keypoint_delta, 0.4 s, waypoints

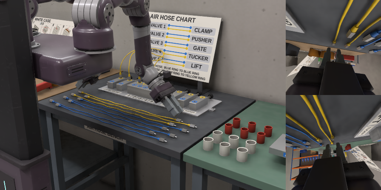R 124 576 1371, 57 68 -46, 63 0 78, 20. L -313 575 1724, -57 69 45, -63 0 -78, 20. Base. Camera 621, -1 34 94, 100 2 0

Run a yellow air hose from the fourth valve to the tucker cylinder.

R502525501497502498503502506 L502526502500500500500500500 B500500500
